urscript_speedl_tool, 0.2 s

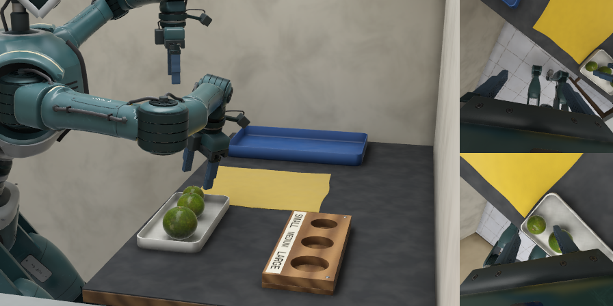R -70 524 1609, -19 96 23, 62 30 -72, 67. L -138 350 1880, 0 100 0, 15 0 -99, 110. Base. Camera 606, 0 28 96, 100 0 0

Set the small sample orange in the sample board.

speedl(in_tool([-0.002, 0.002, 0.133, 0.00, 0.00, 0.00]), a=5) # right
rq_move(99) # right
speedl(in_tool([0.000, 0.000, 0.000, 0.00, 0.00, 0.00]), a=5) # left
rq_move(0) # left
set_base([0.000, 0.000, 0.00])
